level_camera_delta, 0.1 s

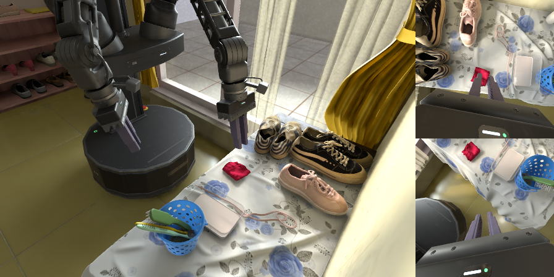R -192 430 505, 26 96 4, 16 0 -99, 18. L 110 455 552, 18 97 -19, -71 0 -70, 18. Camera 595, 2 63 78, 100 -2 0

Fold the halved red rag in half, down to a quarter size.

L504514505495502499500
